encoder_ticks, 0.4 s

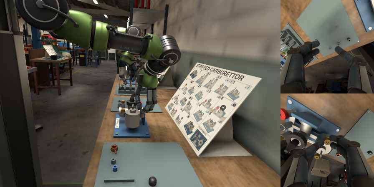R joints -14 11 71 39 -102 71, 449 -54 99, -9 -1 -100, 59 -81 -5, 13, tips 0 -16 144, 12 14 146, -12 14 147. L joints 5 -8 104 20 -113 51, 397 238 145, 15 18 -97, -62 -75 -24, 40, tips 0 29 146, 12 -28 146, -12 -28 146. Torso joints 826. Base. Camera 388 -641 331, 8 96 -28, 100 -7 6
1884,2173,2861,2486,890,2861,13,0,-16,144,12,14,146,-12,14,147,2107,1951,3230,2277,761,2624,40,0,29,146,12,-28,146,-12,-28,146,826,0,0,2048

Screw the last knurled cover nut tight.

1869,2217,2796,2432,786,2686,11,0,-17,145,12,11,147,-12,11,146,2107,1950,3231,2277,761,2623,40,0,30,146,12,-27,146,-12,-28,146,826,0,0,2048
